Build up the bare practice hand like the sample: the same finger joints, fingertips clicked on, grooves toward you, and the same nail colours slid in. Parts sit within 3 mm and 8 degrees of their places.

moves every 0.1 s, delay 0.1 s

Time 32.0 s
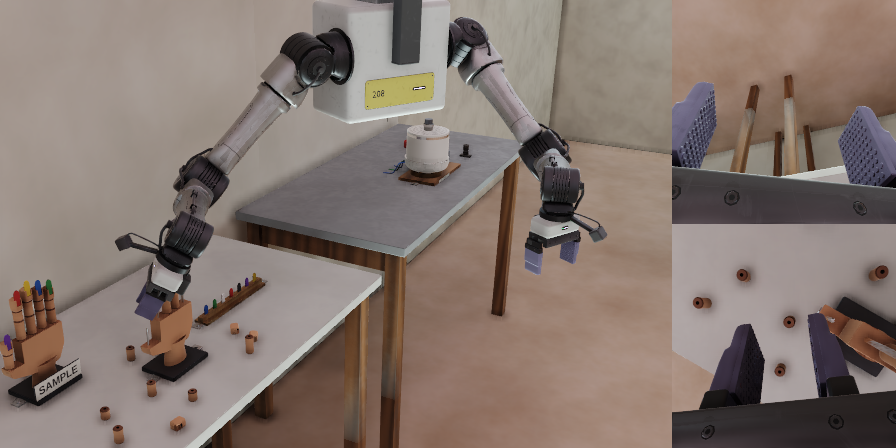C523 R407692588447585497494500600036e430653669 L616680626500600500415500448094e630644706

R501555498500518500500
R501552499500509500500
R501548500
R501536500
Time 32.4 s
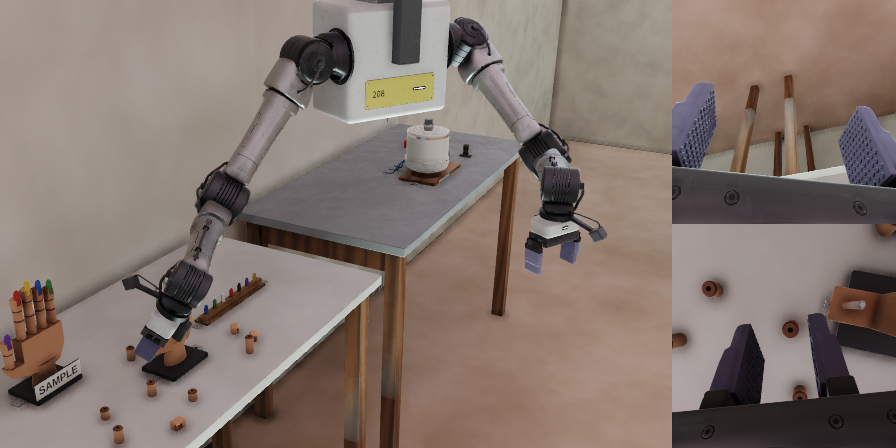C523 R407713586447584509517500599036e440656661 L616680626500600500415500448094e630644706

R501524500
R500511500
hold
hold
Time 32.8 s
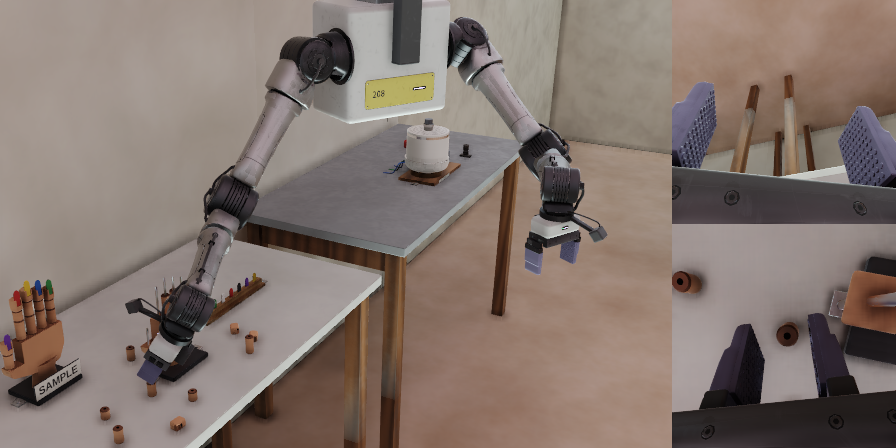C523 R407722586447585509516500599036e443657659 L616680626500600500415500448094e630644706

hold
R501505500
R501510500
R501516500499501499500
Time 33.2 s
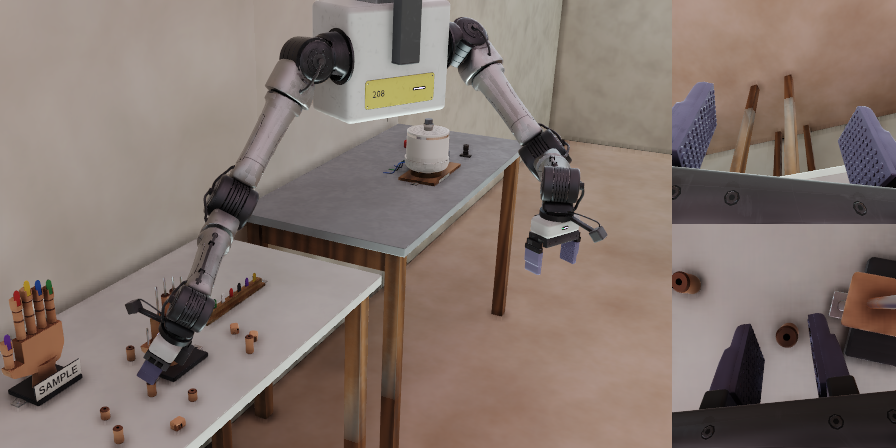C523 R407723587447585509516500599036e444657658 L616680626500600500415500448094e630644706

R501518500499501499464
R501515500
R501510500
R500505500
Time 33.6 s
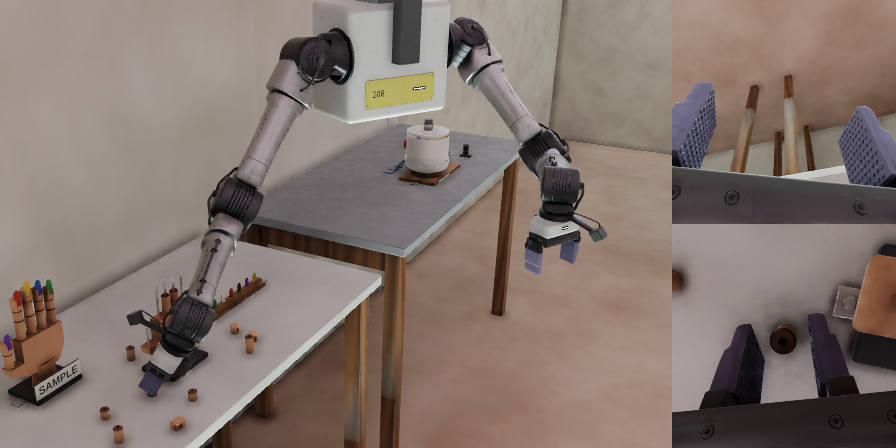C523 R407729587448585508517500599036e446657656 L616680626500600500415500448094e630644706

hold
hold
R500500500
hold
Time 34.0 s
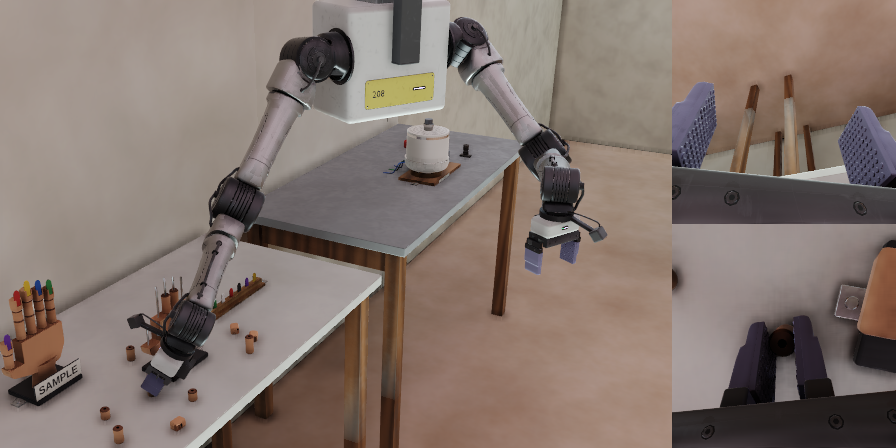C523 R407730587448585508517500599017e447657655 L616680626500600500415500448094e630644706

hold
R500493500
R500483500
R499468501e481500515
R499456501500498500500
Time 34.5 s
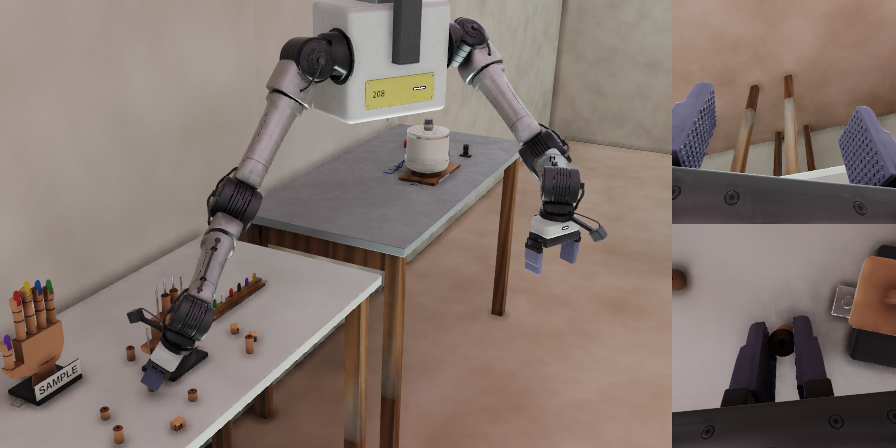C523 R407724587448585508517501599017e443657659 L616680626500600500415500448094e630644706

R499447501500490500500
R499445502501480500500
R500447504501473500500
R500450506500469501500
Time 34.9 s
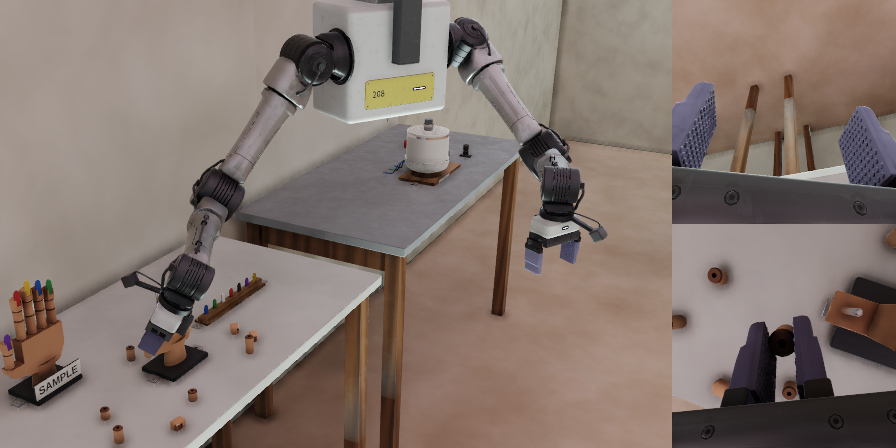C523 R407702588448585496492500600017e430655671 L616680626500600500415500448094e630644706

R501453508500467500500e459479532
R502456511500467500500e461476531
R502459515500468500500e464475534
R503462521500468500500
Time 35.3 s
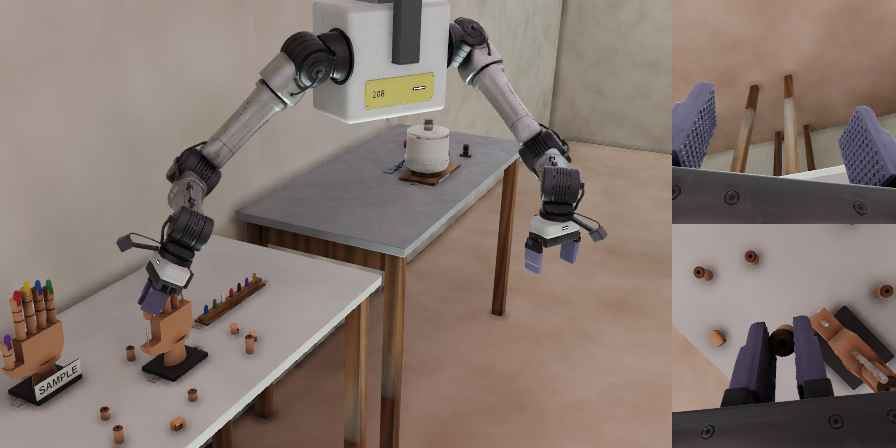C523 R408683592455585472449500586017e415646686 L616680626500600500415500448094e630644706

R504468530500468500500
R504474538500469500500
R504483539500474500500
R503490535500481500500
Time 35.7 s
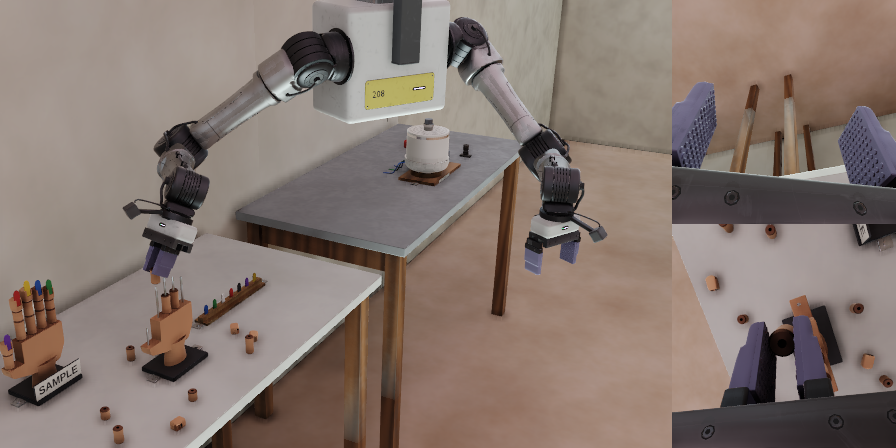C523 R411672606470585456418500557017e407637706 L616680626500600500415500448094e630644706

R502501524500490500500
R501508513
R501508505
R500503501500500500500
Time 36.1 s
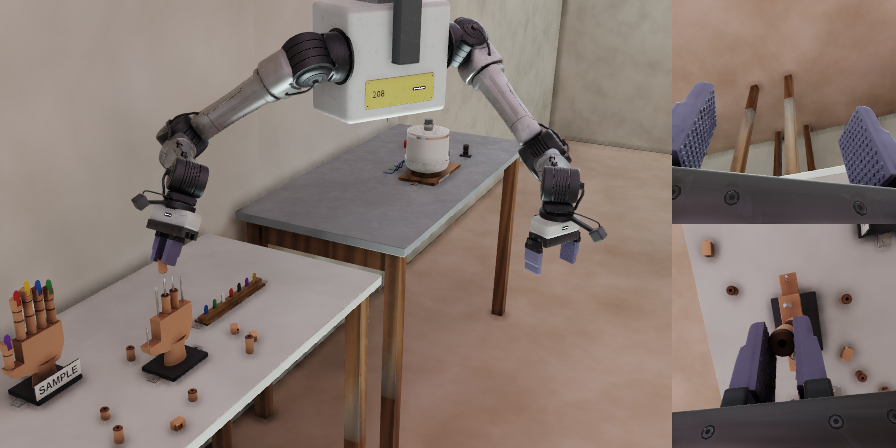C523 R412674613474585454413500549017e407636715 L616680626500600500415500448094e630644706

hold
hold
R500503500
R499506500
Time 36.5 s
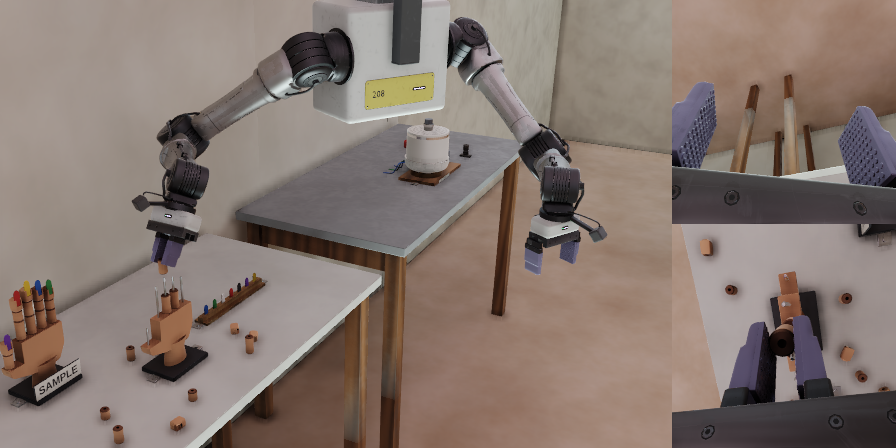C523 R412674613474585454413500549017e407636715 L616680626500600500415500448094e630644706

R499508500
R499508500
R500507500
R500507500
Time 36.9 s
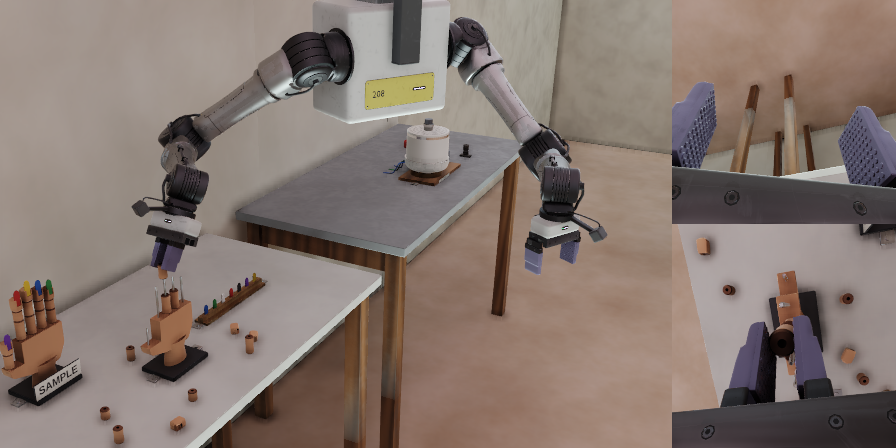C523 R412677613474585454413500549017e408638715 L616680626500600500415500448094e630644706

hold
hold
hold
R500504500e499498500
R500510500
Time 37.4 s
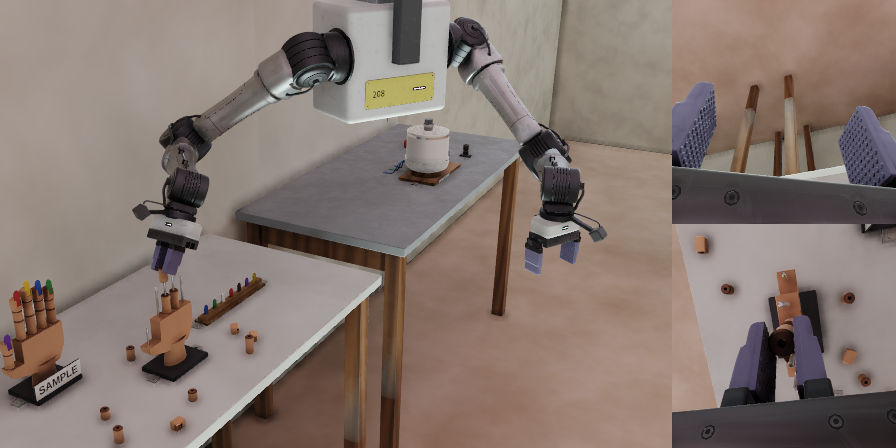C523 R412678613474585454413500549017e409638715 L616680626500600500415500448094e630643706

R500515500
R500517500
R500514500
R500510500500500500519
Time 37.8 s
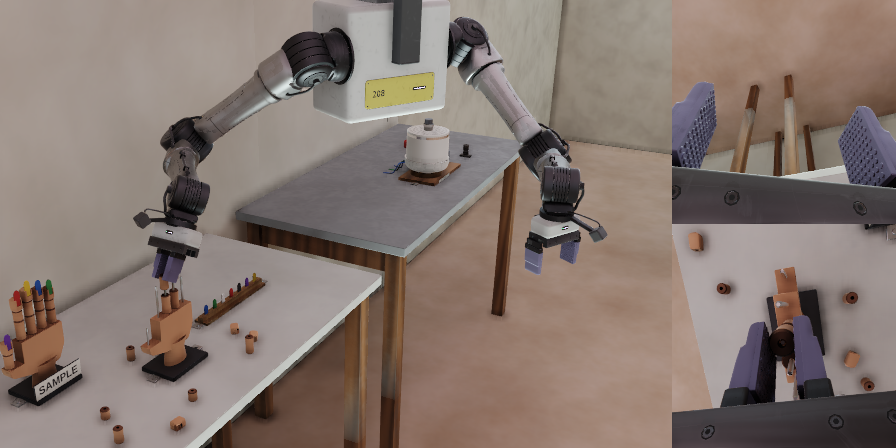C523 R412685613474585454413500549017e410640715 L616680626500600500415500448094e630643706

hold
hold
hold
hold
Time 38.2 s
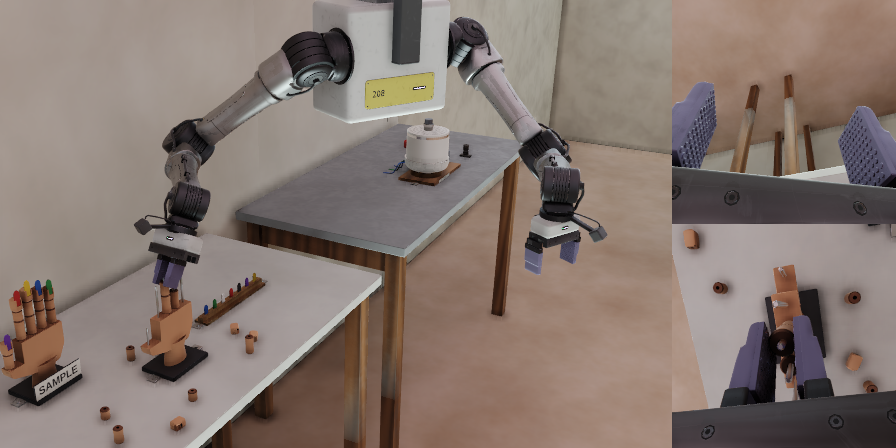C523 R412686613474585454413500549019e410640715 L616680626500600500415500448094e630643706

hold
R500501500
hold
hold
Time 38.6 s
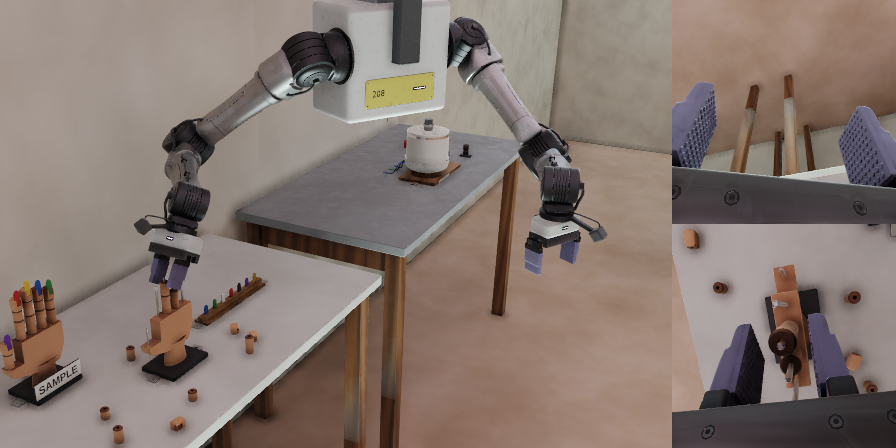C523 R412686613474585454413500549036e410640715 L616680626500600500415500448094e630643706

hold
R500492500
R501483499
R504471492503500499500
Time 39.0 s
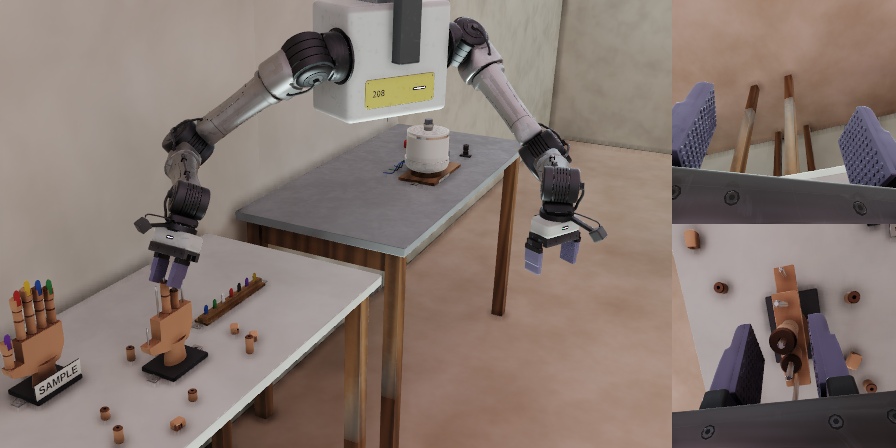C523 R412684613474585454413500549036e410640715 L616680626500600500415500448094e630643706

R509466484506500497500
R516473471508500496500e490486454
R523489461510500495500e495488441
R526507457513500494500
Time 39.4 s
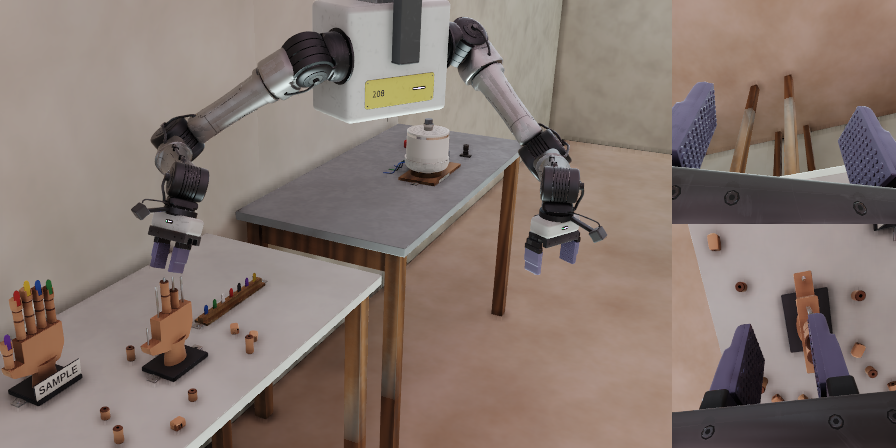C523 R418674602479591463413500549036e405634698 L616680626500600500415500448094e630644706

R525521458514500493500
R520536466515500493500
R516546475515500493500
R512553484514500493500
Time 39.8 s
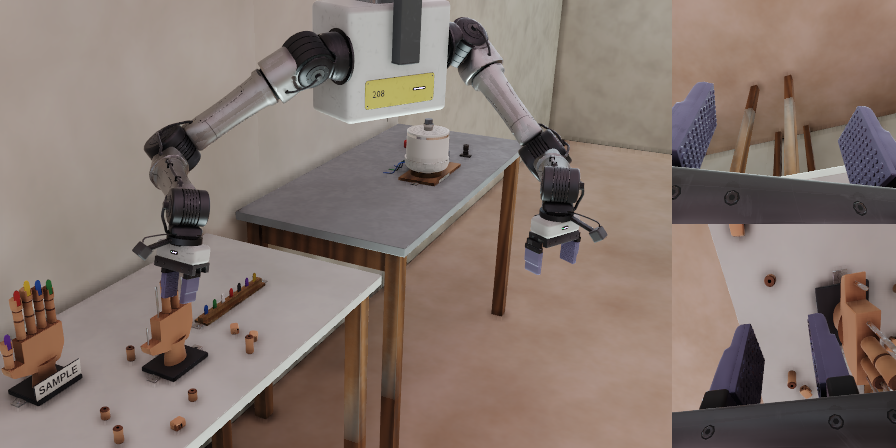C523 R425687587490598483413499549036e410634674 L616680626500600500415500448094e630644706

R510555489513500493500
R507557493511499494500
R506557495508499495500
R504556498505500497500
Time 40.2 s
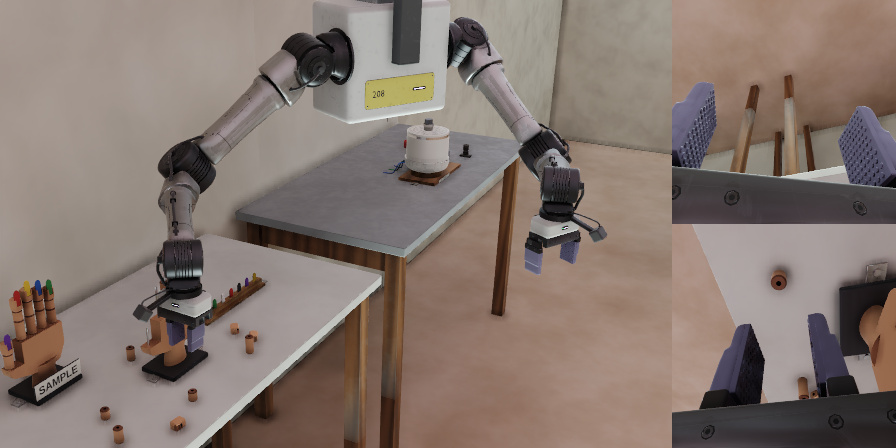C523 R428709583499600498413500549036e421642662 L616680626500600500415500448094e630644706

R503551499
R501539500
R500525500
R500512500
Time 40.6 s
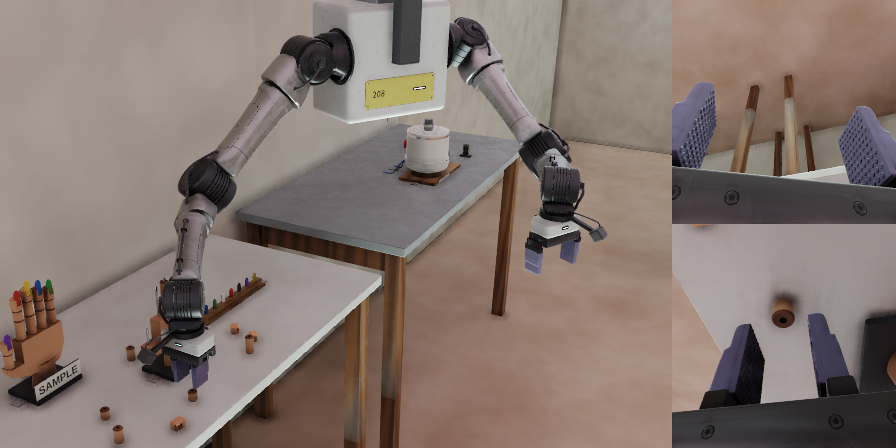C523 R428726583500600501413500549036e431648658 L616680626500600500415500448094e630644706

hold
hold
hold
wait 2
R500507500
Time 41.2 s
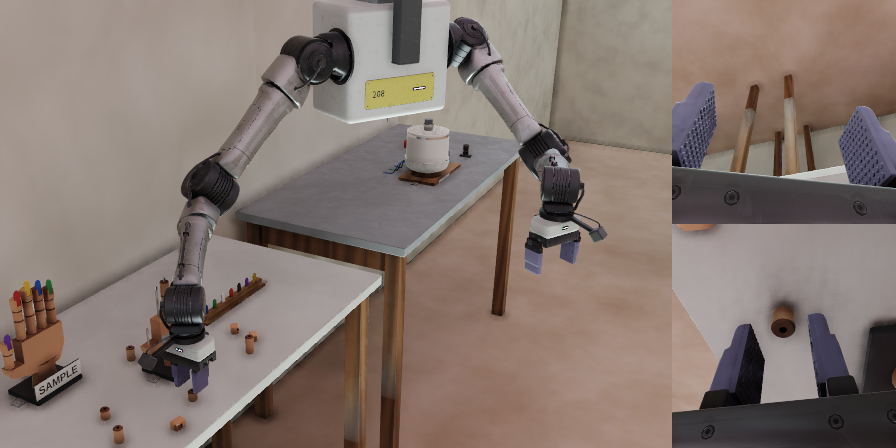C523 R429727583500600500413500549036e432648657 L616680626500600500415500448094e630644706

R500514500500500500464
R501516500
R501512500
R499507500
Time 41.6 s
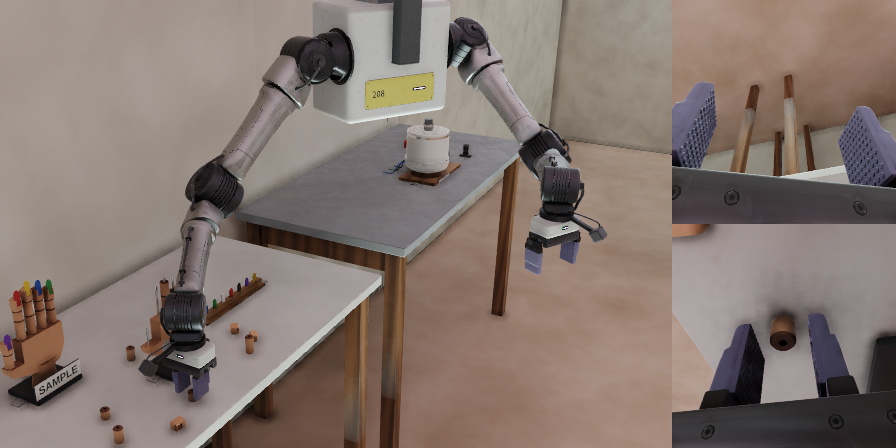C523 R429732583500600500413500549030e436650655 L616680626500600500415500448094e630644706

hold
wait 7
R500501501
hold
hold
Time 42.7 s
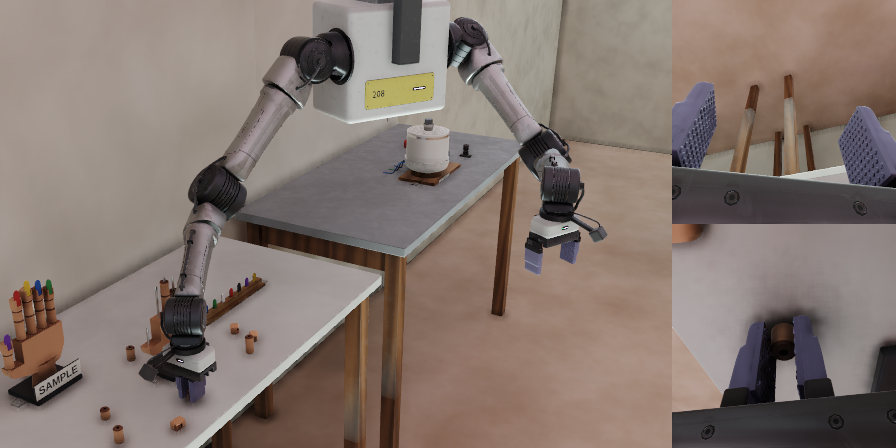C523 R428733583500600500413500549017e436650655 L616680626500600500415500448094e630644706

R500495500
R500487500
R499472500
R499460502
R497452505
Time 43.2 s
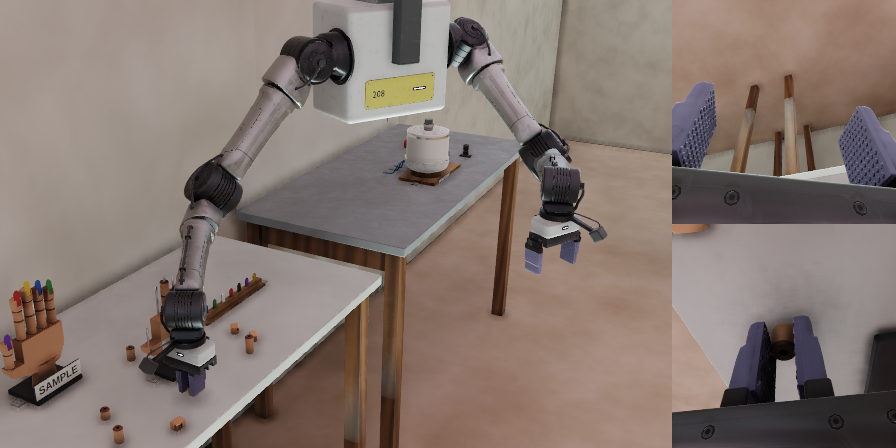C523 R428725583500600500413500549017e429647659 L616680626500600500415500448094e630644706

R496450508500500500500
R495449511
R494450514
R491452520
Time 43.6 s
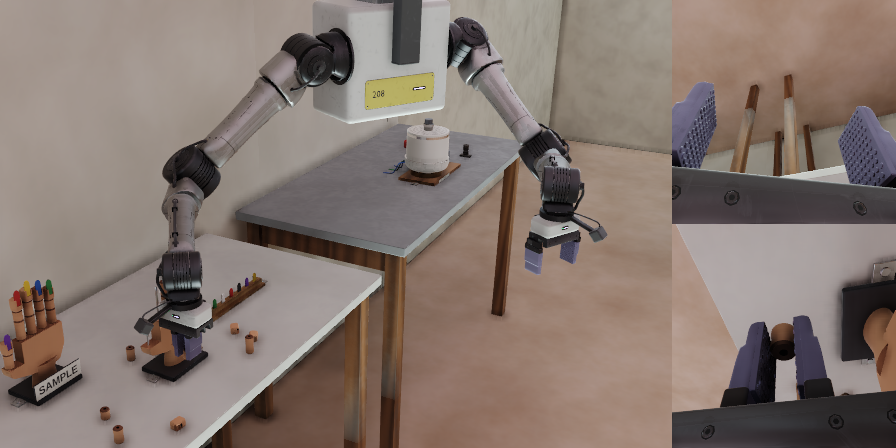C523 R427705587500600499413500549017e416638667 L616680626500600500415500448094e630644706

R489455525
R487460531
R485464534
R483468538
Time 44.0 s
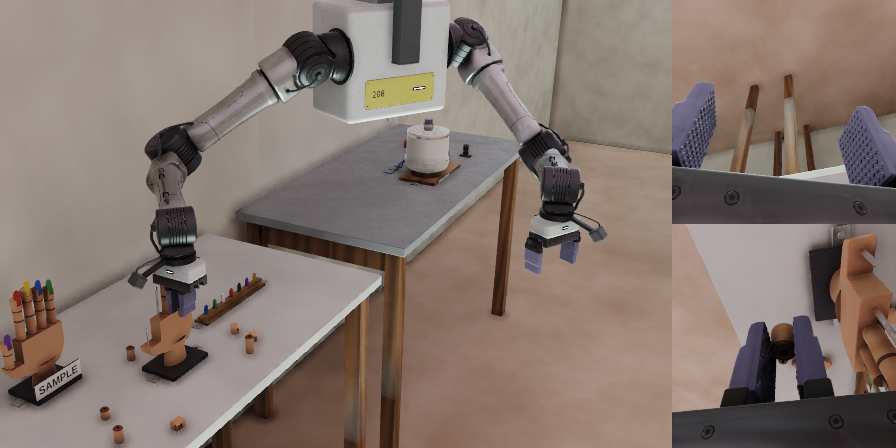C523 R423687598500600499413500549017e406631680 L616680626500600500415500448094e630644706

R482472540500500500500
R482479539
R484486535
R489497524
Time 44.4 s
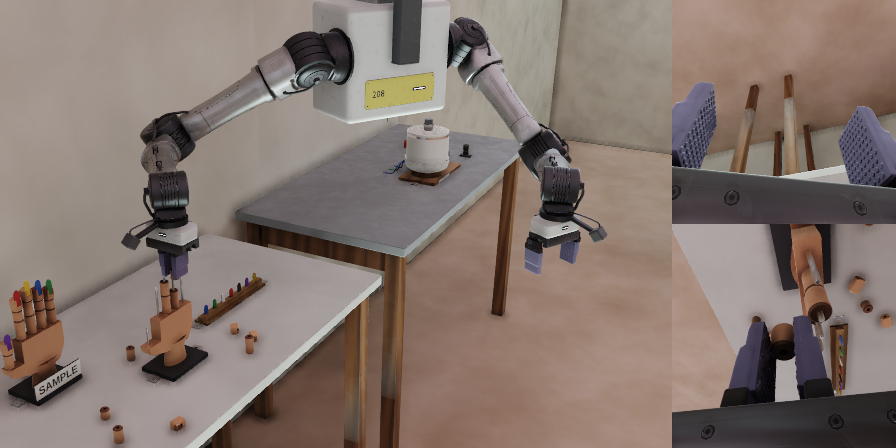C523 R417676614500600499413500549017e403630697 L616680626500600500415500448094e630644706

R494505512
R498506504
hold
hold
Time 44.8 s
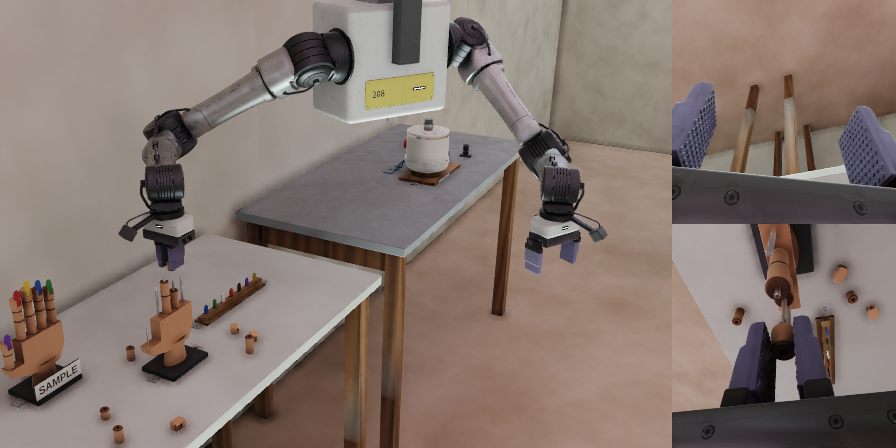C523 R415677619500600499413500549017e403630700 L616680626500600500415500448094e630644706

hold
R500504500
R500508500
R500511500
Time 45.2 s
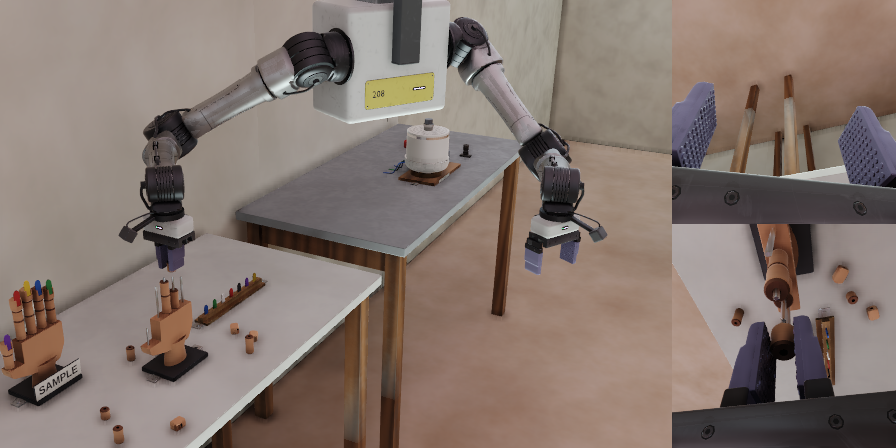C523 R415679619500600499413500549017e403631700 L616680626500600500415500448094e630644706

R500510500
R500509500
R500508500
hold
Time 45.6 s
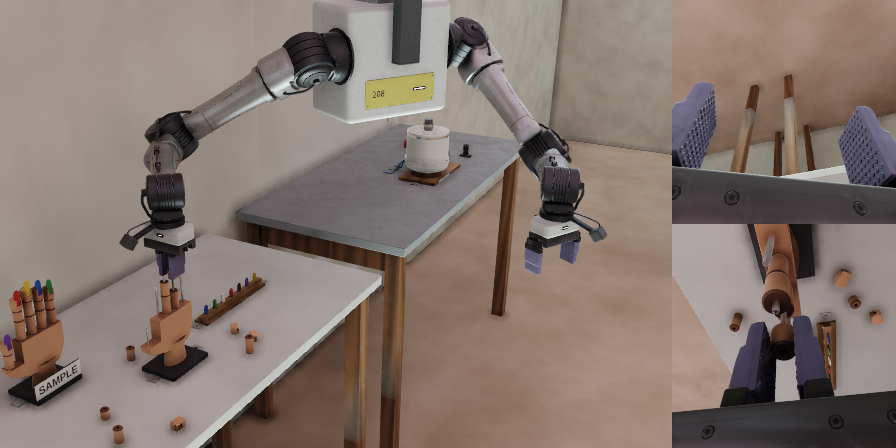C523 R415683619500600499413500549017e404632700 L616680626500600500415500448094e630644706

hold
R500500500
hold
R500501500
R500506500
R500512500
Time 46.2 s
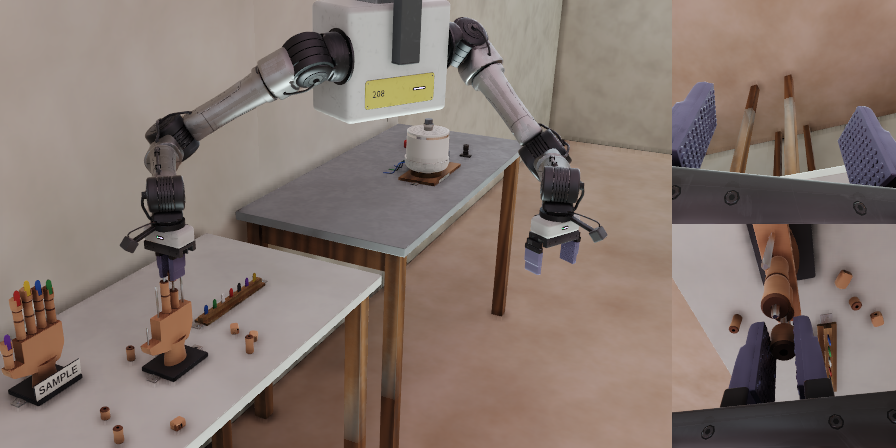C523 R415684619500600499413500549017e404632700 L616680626500600500415500448094e630644706

R500514500
R500511500500500500519
R500506500
R500502500
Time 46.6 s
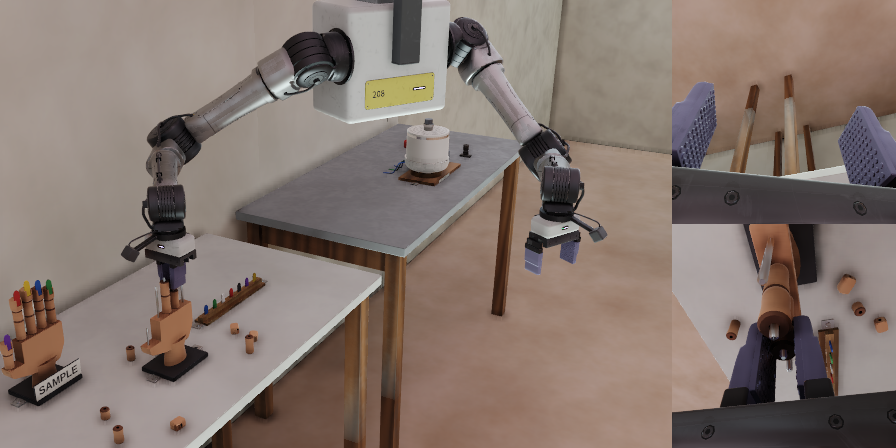C523 R415689619500600500413500549018e405634700 L616680626500600500415500448094e630644706

hold
hold
hold
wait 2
R500493500
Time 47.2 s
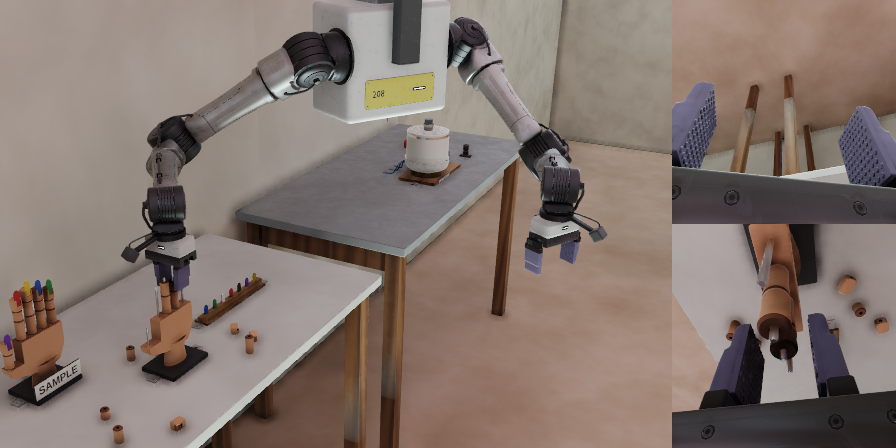C523 R415689619500600500413500549036e405634700 L616680626500600500415500448094e630644706

R499485500
R494472500501500500500e492487499
R487464500502500499500
R475467500503500498500
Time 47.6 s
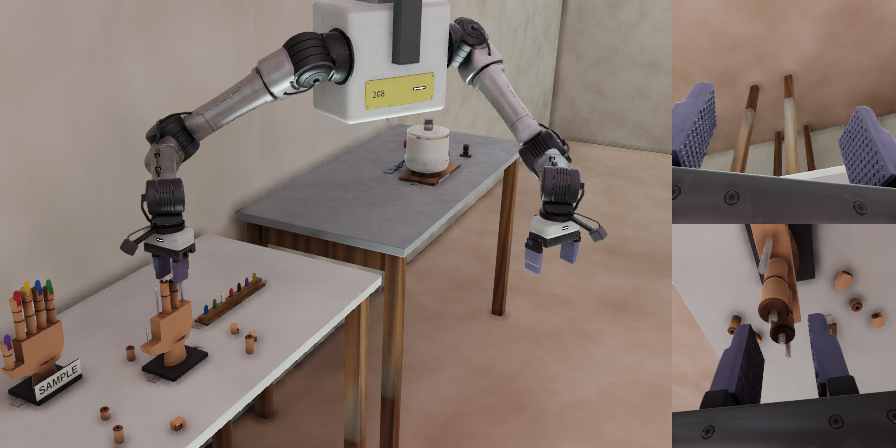C523 R414681619500600500413500549036e402630700 L616680626500600500415500448094e630644706

R465480500504500498500
R460500500505500498500
R461517499506500498500
R468535500506500497500
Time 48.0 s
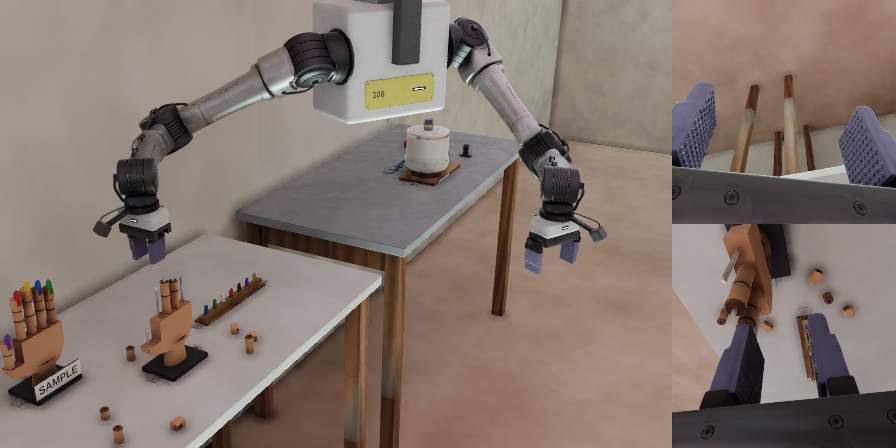C523 R402674620503600505413500549036e401626699 L616680626500600500415500448094e630644706

R477545500506500497500
R484552501506500498500
R489553501505500498500
R493554501504500499500
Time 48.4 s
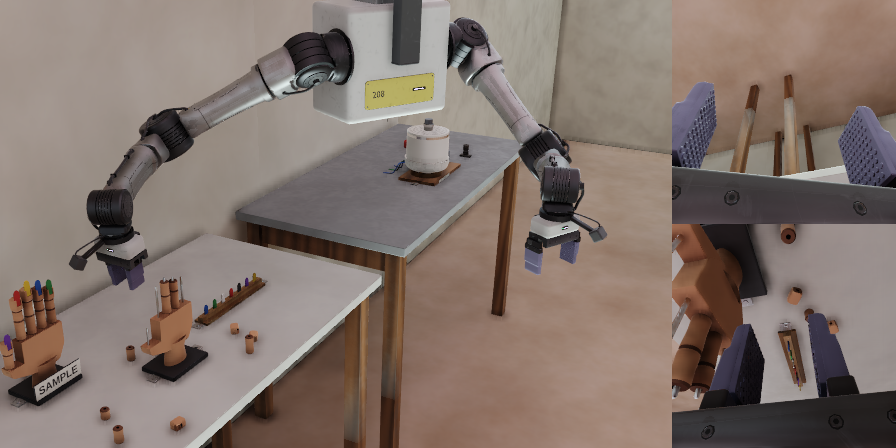C523 R391691621508599514413500549036e402629693 L616680626500600500415500448094e630644706

R496554501503500499500
R498551500
R499546500
R499534500
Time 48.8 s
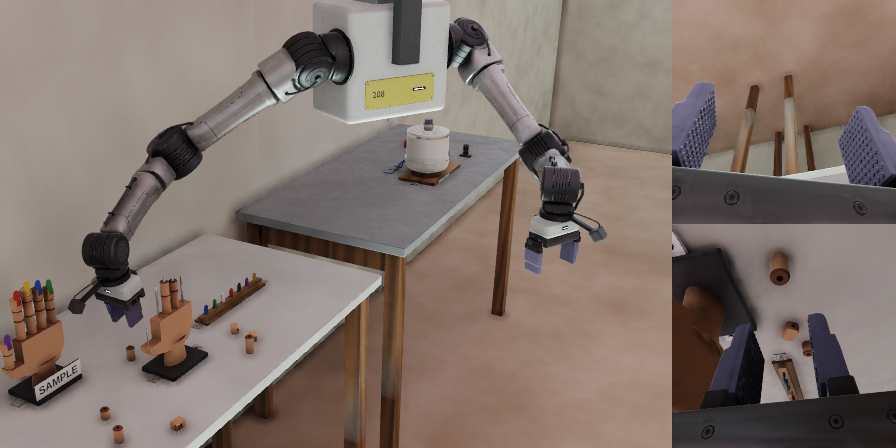C523 R389716621511598518413500549036e411639682 L616680626500600500415500448094e630644706

R500521500
R500509499
hold
hold
